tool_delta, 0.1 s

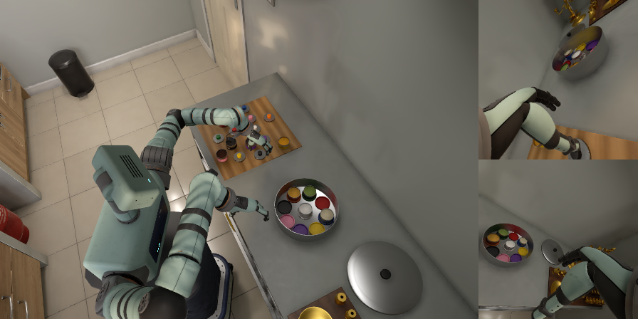R -53 865 392, 0 100 0, 100 0 -8, 81, tips 13 -10 103, 18 89 104, 3 90 105. L -18 1119 801, 1 100 0, -94 1 34, 64, tips 13 -1 104, 18 -77 105, 3 -78 105. Base. Camera 1232, -8 82 56, 100 9 0

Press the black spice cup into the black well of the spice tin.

R500500500500500500500 L481549504499500496499t500499500i500500500m500501500 B500500500
